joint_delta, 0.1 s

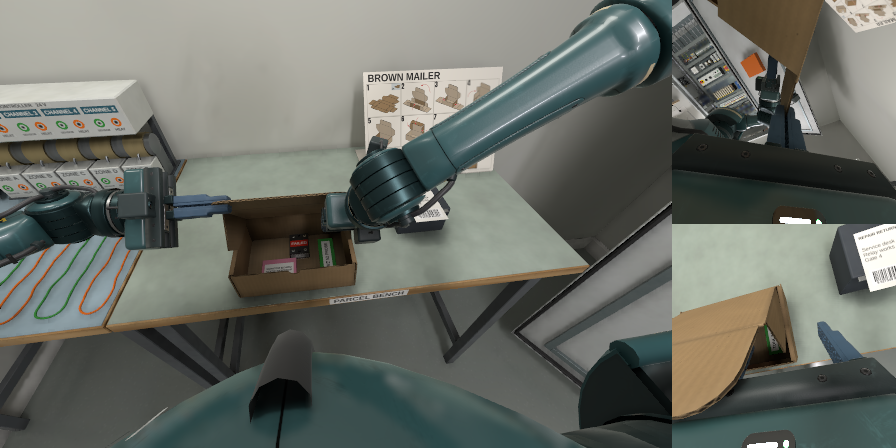R joints 126 25 -127 130 -115 61 114, 427 -91 999, 56 2 -83, -3 -100 -4, 89. L joints 68 66 -81 107 -6 49 41, 418 114 1080, -1 -100 -1, 78 -2 63, 2. Torso joints 403. Base. Head -8 46. Camera 109 -11 1333, 69 -10 -72, -15 -99 0

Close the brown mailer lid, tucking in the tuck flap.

R510653561474734497227500 L497500500498503501499498 B500500500
